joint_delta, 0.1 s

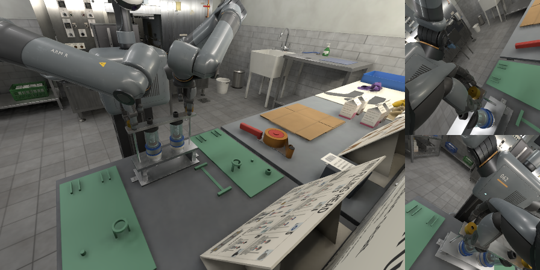R joints 116 64 -109 107 -33 96 54, 354 -104 241, -2 -5 -100, -100 4 2, 36, tips 17 21 123, 26 73 125, 6 73 124, -13 40 66. L joints 129 56 -119 107 -37 100 24, 356 105 240, 0 0 -100, 87 -49 0, 36, tips 17 -21 123, 26 -73 125, 6 -73 124, -13 -40 66. Torso joints 585. Base. Camera 891 -210 527, -68 49 -55, 56 83 4

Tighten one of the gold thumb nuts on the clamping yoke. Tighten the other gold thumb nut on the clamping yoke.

R509429541493405595310501t500500500i500499500m500500500r500500500 L502564446514594418691501t500500500i500499500m500501500r500500499 B500500500
